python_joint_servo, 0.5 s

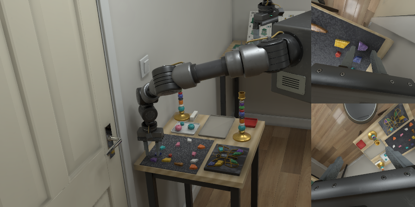R joints 133 8 -86 126 -69 39 -143, 316 -32 484, 0 0 -100, 0 100 0, 110. L joints 76 46 -113 66 -56 4 61, 537 477 45, 0 0 -100, 79 61 0, 39. Torso joints 857. Camera -698 1339 989, 73 -54 -42, -62 -78 -9
right.servo_j([2.319, 0.134, -1.503, 2.197, -1.200, 0.679, -2.489])
right.gripper.move(0.110)
left.servo_j([1.326, 0.804, -1.970, 1.156, -0.972, 0.065, 1.062])
left.gripper.move(0.039)
torso.move(0.857)

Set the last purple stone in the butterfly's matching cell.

left.servo_j([1.286, 0.781, -1.970, 1.109, -0.938, 0.067, 1.049])
